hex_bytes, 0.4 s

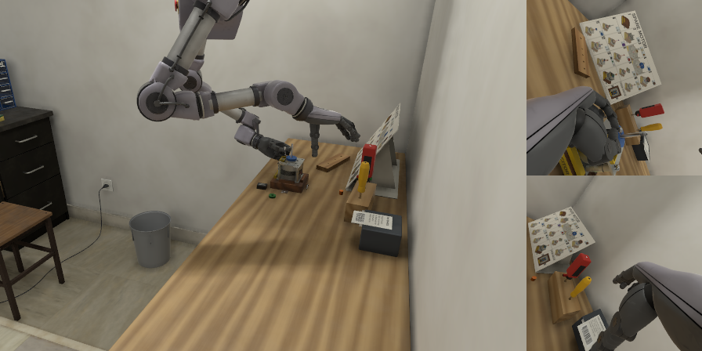R 210 371 1049, 36 93 0, 89 -34 32, 96, tips 15 -12 123, 26 105 124, 5 106 125, -16 106 122, -40 102 103. L 104 534 1422, 36 -8 -93, -88 -37 -31, 0, tips 15 -39 108, 21 -50 110, 5 -44 67, -12 -41 59, -28 -39 53. Base. Camera 658, 1 41 91, 100 -3 0

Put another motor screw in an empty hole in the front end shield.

8008008008008008000008008008008008008008008008008008008008008008007CC7CE7F68247E96A1FFF800800800800800800800800800800800800800800800800800800
